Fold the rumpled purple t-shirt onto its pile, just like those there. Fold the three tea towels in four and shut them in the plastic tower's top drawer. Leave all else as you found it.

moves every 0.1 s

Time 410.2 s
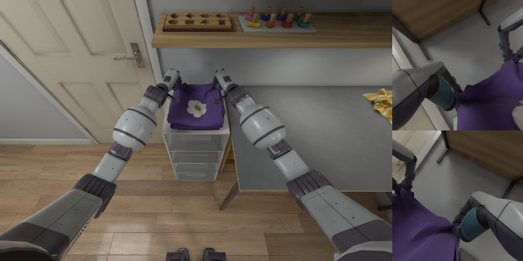C554 R531642445484576564481435573000t522544653i530562655m504557653e597629290 L475640445516576563482565427000t520456653i530435656m504441654e416634287 E500554

R500508507 L500509507e503497506
R501504502499500500500 Le501499502
hold
hold
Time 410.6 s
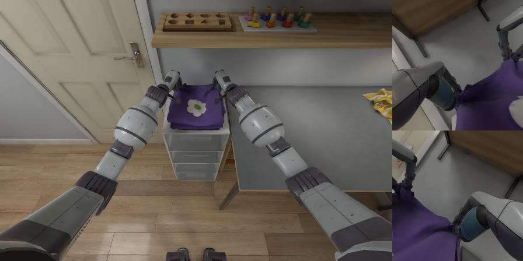C554 R531644447484576562481436574000t522544653i530562655m504557653e596628292 L475643447516576563481565426000t520456653i530435656m504441654e417633289 E500554

hold
hold
hold
R500501500
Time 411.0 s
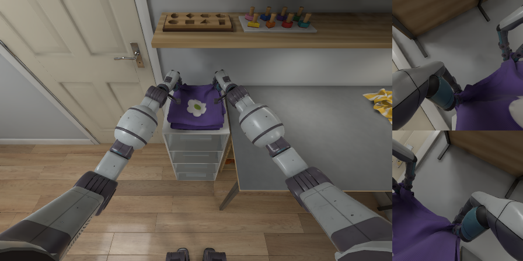C554 R531644447484577562481436574000t522544653i530562655m504557653e596628292 L475643447516576563481565426000t520456653i530435656m504441654e417633289 E500554

hold
hold
hold
R501504502499500500500 L499505502499500500500
R502509503498500500500 L498509503498500500500
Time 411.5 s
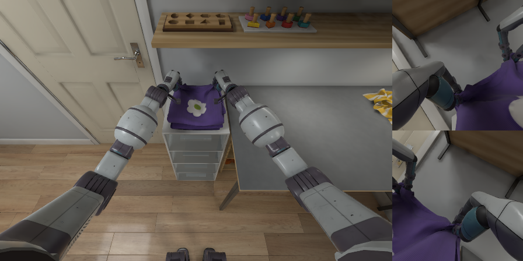C554 R531645447484577562481436574000t522544653i530562655m504557653e596628292 L475643447516577562481564426000t520456653i530435656m504441654e417633289 E500554

R502511503498500499500 L497511503498500500500
R501511503498500499500 L496511503498500501500
R501511503498500499500 L496511503497500501500
R502510502498500500500 L497510503
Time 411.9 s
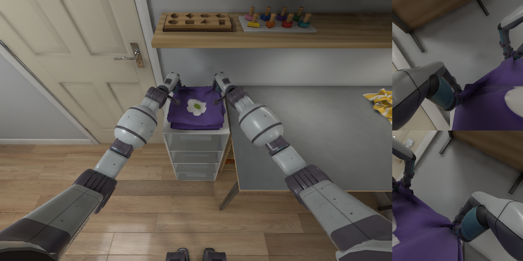C554 R532650448485579560480439576000t522544653i530562655m504557653e596627293 L473648448515579560481561424000t520456653i530435656m504441654e416632290 E500554

R501507501 L498507502
hold
hold
hold
R501503501
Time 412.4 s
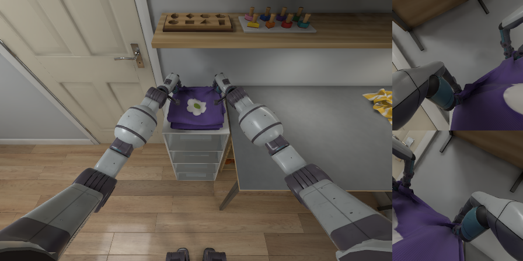C554 R532651449485579559481439577000t522544653i530563655m504557653e596627294 L473649449515579559481561423000t520456653i530435656m504441654e416631291 E500554

R501503501
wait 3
R500502502t504533486i498477489m503494496 L499503502t505465485i498525488m503508495
R500502503t501515494i500495497m501506499 L499502503t503484494i499507496m502496498
R500501504t500493500i500516500m500516500 L499501503t501507499i499486500m501483500
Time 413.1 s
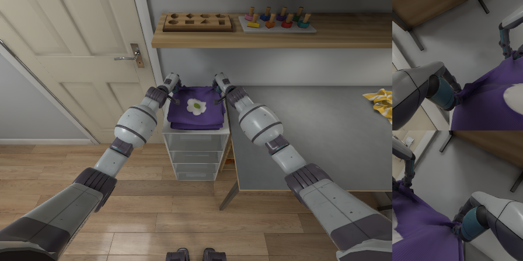C554 R532651449485579559481439577000t522546652i531565655m506563653e596627294 L473649449515579559481561423000t521454652i530432656m505436654e416631291 E500554

R500500504t499485501i499517499m500520501 L499501503t501515501i499481500m500474502
R500499503t499481502i499521499m501520501 L500499503t500519501i499479499m501477500
R500499502t498483501i499514499m501514501 L501499503t500517501i500487498m501489500
R500500502t498485501i500506500 L501500502499500500500t499514501i500497499
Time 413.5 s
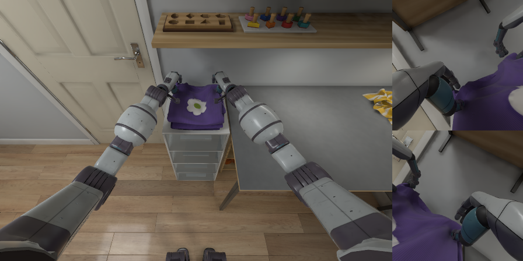C554 R532650450485579559481439577033t522533652i530587654m506586654e596626295 L473648450515579559481561423035t522467652i529411654m506412654e416630292 E500554

R500501503t499486501 L500501502t499512501i500502500m500502500
R500501503t499488501i500499501 L500501502t499511501
R501501502m500499500 L500501502t500500501i501500500m500501500
R501502502i500499500 Lt500492499i500502499m500501499
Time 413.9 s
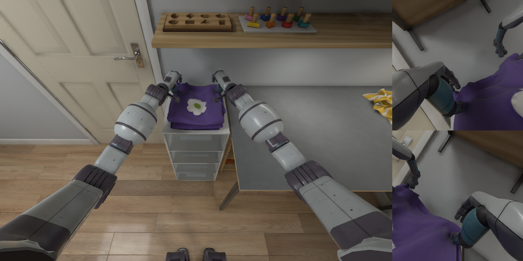C554 R532649451485579559481439577038t522528652i530587655m506586654e596626296 L473648451515580559481560423036t522469653i530413654m506414654e416630293 E500554

Rt498492501 L500502501t501486498i500506498m500503499
Rt498493502 Lt500487498i500506499m500503499
Lt500493499
Rt498495501 Lt499500500i500500501m500502500
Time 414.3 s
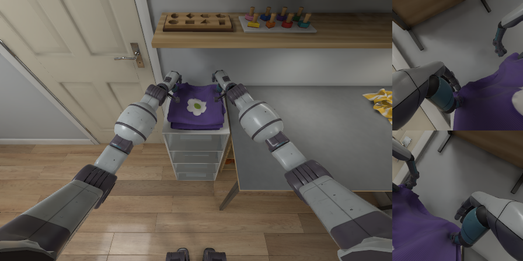C554 R532648451485579559481439577038t522527653i530586654m506586654e596625297 L473648451515580559481560423019t522457651i530418654m506417653e416630293 E500554

Rt498495501 Lt499503501
Rt498496501 Lt499504502i500498501m500501501
Lt500504501
R501504500500500499500t497496500
Rt497496500 Lt500502501m500501500
Rt497496500
Rt497497500
hold
